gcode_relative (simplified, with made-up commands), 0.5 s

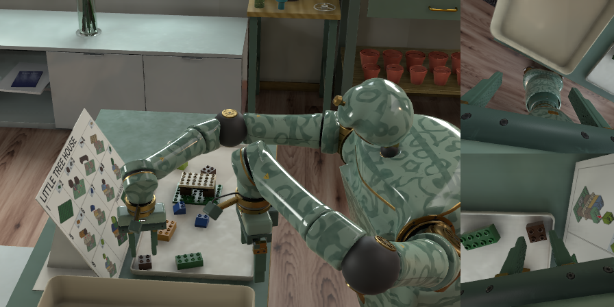R 657 -168 842, 0 0 -100, 100 -1 0, 38. L 462 164 1059, 0 0 -100, 0 -100 0, 110. Base. Camera 720 1307 2002, -16 -84 -52, -98 18 1

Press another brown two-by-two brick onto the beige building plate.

T1 G91 G1 X-0.2 Y0.5 Z-19.3
